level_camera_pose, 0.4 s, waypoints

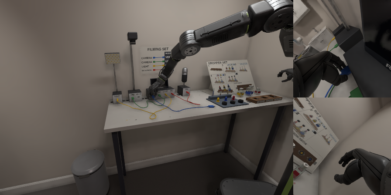R 962 198 871, 14 69 71, -2 -71 70, 30, tips 12 18 104, 20 61 105, 5 61 105, -8 33 56, -18 33 50. L 37 302 880, -3 100 5, 97 2 26, 15, tips 10 -25 104, 20 -52 106, 4 -54 106, -9 -36 47, -18 -35 43. Base. Camera 1164, -1 33 94, 100 4 0
R740549468514569571498429570030t500500500i500500500m500500500r500500500l500500500 L509575470497600505597502526015t500500500i500500500m500500500r500500500l500500500 B500500500

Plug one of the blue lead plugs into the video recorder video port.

L510575471497600506597502526001t507473489i498514495m500515493r500501500
